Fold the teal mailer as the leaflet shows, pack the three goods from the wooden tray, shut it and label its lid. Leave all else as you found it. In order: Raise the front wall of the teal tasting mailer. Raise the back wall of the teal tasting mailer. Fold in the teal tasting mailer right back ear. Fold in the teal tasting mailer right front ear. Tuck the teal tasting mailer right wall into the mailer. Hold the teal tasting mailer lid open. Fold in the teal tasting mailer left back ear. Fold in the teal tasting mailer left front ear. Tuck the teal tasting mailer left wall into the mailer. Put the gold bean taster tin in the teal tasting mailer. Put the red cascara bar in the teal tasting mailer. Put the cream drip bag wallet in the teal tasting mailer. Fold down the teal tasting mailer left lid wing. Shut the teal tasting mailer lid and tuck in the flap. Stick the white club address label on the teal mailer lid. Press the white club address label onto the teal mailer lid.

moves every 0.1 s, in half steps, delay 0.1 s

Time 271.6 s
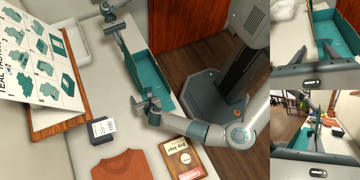C563 R468724425538534414408500460006e514695530 L487762378469559574592500538084e585698300

L487498533513500506460
L497498516506500502460
L502498504502498501460
L503498503500500500468
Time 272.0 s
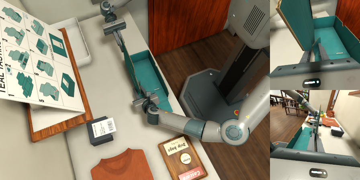C563 R468724425536533413408500461006e514695531 L484761385467550580593500538032e584705305

hold
hold
L500498500500496500518
hold
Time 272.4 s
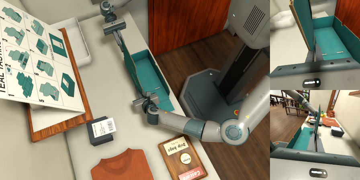C563 R468724425537534413408500461006e514695531 L484761386468550581593500537007e584705306

hold
hold
L504498495500500500510
L518488476
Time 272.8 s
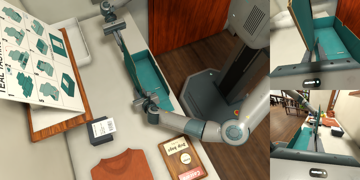C563 R468724425537534413408500461006e514695531 L484761386467550580592500538025e584705305

L534476452497500500515
L552468423487500497500
L569466406477500490522
L604476405472500489500
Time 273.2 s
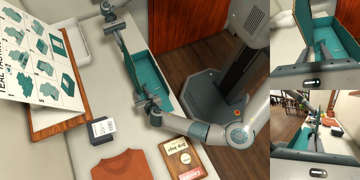C563 R468724425537533413408500461006e514695531 L487760382467551580592500538050e588702300

L638488419475500489512e590420406
L668500442483504493500
L679504469491508495500
L685508505500516497500
